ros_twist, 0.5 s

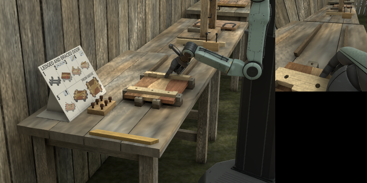R 157 -475 69, 27 -52 -81, -94 -34 -10, 27, tips 20 24 148, 19 87 150, 8 54 76, -13 52 68. Base. Camera 2073 911 870, -71 -60 -36, -64 77 -1

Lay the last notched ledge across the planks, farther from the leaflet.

twist: {linear: {x: 0.003, y: 0.001, z: -0.005}, angular: {x: -0.07, y: 0.18, z: 0.00}}
gripper: {position: 0.013}
thumb: {thumb_x: -0.003, thumb_y: -0.027, thumb_z: 0.007}
index: {index_x: -0.003, index_y: 0.023, index_z: 0.007}
middle: {middle_x: 0.000, middle_y: 0.000, middle_z: 0.000}
ring: {ring_x: 0.000, ring_y: 0.000, ring_z: 0.000}
cmd_vel: {linear: {x: 0.000, y: 0.000}, angular: {z: 0.000}}
